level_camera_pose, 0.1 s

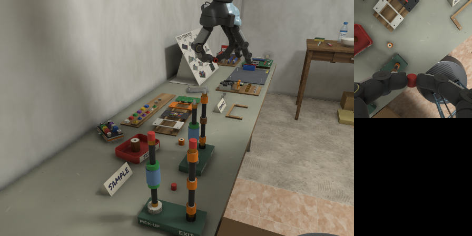R 118 202 834, -5 99 13, 93 0 38, 11, tips 0 -20 158, 30 110 169, 0 14 160, -30 110 169. Camera 499, 0 43 90, 100 0 0
R530551459495599513593500538011t500500500i500500500m500500500r500500500

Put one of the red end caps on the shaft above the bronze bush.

R525548452493598519590498543000t500503498i500499500m500497499r500499500
